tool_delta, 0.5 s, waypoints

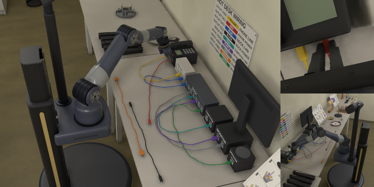R 216 1241 1804, 32 94 10, 26 1 -97, 11. Base. Camera 1280, 1 65 76, 100 -2 0

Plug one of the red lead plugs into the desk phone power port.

R499501500500499501515 B500500500
